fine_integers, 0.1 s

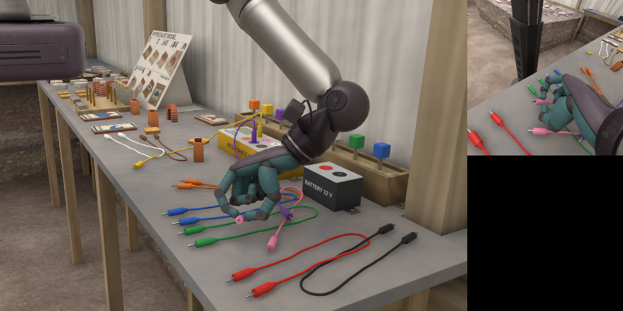R 331 -256 35, -37 -21 -90, -48 88 0, 0, tips 17 34 107, 26 54 108, 7 45 63, -10 42 57, -22 41 51. Base. Camera 28 -824 352, 43 85 -31, 89 -45 1
33124,-25609,3464,6757,-26264,1564,49,1661,3421,10717,2642,5429,10849,669,4511,6275,-1024,4213,5652,-2170,4122,5133,0,0,0

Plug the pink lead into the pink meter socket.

33114,-25604,3468,6756,-26264,1567,26,1897,4448,10162,2112,4523,10179,671,4522,6266,-1052,4238,5634,-2132,4129,5113,-7,4,0
